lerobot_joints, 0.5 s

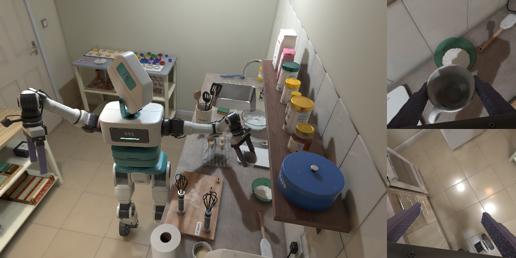R joints 154 39 -120 79 -58 97 -103, 487 -280 409, 34 0 -94, -66 -71 -25, 128. L joints -50 46 102 125 65 -110 25, 166 657 186, 33 46 -83, 78 -62 -3, 87. Torso joints 385. Base. Camera 1213 342 1193, -79 0 -61, -3 100 4
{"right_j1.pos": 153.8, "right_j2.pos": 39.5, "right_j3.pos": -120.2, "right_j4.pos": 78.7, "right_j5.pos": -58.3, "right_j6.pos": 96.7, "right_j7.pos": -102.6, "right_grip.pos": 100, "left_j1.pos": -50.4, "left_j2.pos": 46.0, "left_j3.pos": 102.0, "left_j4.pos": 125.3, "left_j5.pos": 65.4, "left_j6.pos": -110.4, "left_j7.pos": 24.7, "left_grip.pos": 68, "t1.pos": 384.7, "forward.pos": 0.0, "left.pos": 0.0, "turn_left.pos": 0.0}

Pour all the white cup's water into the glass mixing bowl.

{"right_j1.pos": 153.8, "right_j2.pos": 39.5, "right_j3.pos": -120.2, "right_j4.pos": 78.7, "right_j5.pos": -58.3, "right_j6.pos": 96.7, "right_j7.pos": -102.6, "right_grip.pos": 100, "left_j1.pos": -47.1, "left_j2.pos": 58.9, "left_j3.pos": 87.9, "left_j4.pos": 122.0, "left_j5.pos": 66.2, "left_j6.pos": -101.0, "left_j7.pos": 30.1, "left_grip.pos": 58, "t1.pos": 384.9, "forward.pos": 0.0, "left.pos": 0.0, "turn_left.pos": 0.0}
